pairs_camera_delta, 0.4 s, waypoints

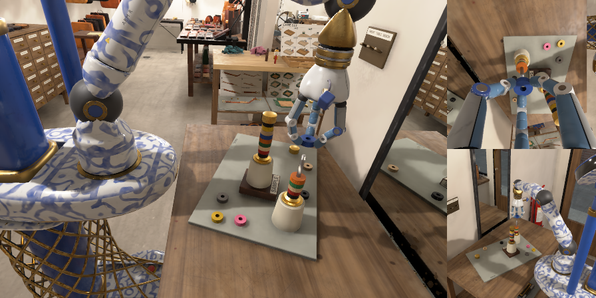R 180 -24 524, -6 83 55, -66 -44 61, 27, tips 0 -19 146, 21 12 147, -18 11 146. Base. Camera 1382, 6 -84 -54

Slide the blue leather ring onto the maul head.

position x=-1 y=+33 z=+22 grip=-15 thumb thumb_x=+0 thumb_y=+13 thumb_z=-6 index index_x=-18 index_y=-11 index_z=-8 middle middle_x=+17 middle_y=-10 middle_z=-9 | base forward=+0 left=+0 turn_left=+0.0
